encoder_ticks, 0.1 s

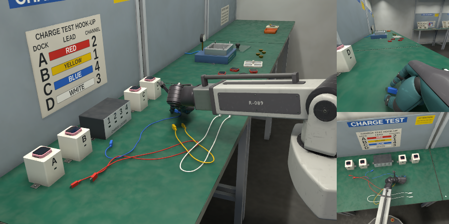R joints 29 79 53 -56 -61 135, 539 -439 15, 47 -46 -76, -64 -77 7, 5, tips 15 30 122, 15 68 123, 7 33 75, -8 29 69, -18 31 61. Torso joints 568. Base. Camera 344 895 590, 15 -90 -40, -99 -15 -3
2380,2951,53,1406,1359,3578,5,15,30,122,15,68,123,7,33,75,-8,29,69,-18,31,61,568,0,0,2048

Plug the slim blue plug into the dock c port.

2380,2951,53,1406,1359,3578,9,15,27,122,15,70,123,7,33,83,-9,30,72,-18,31,67,568,0,0,2048
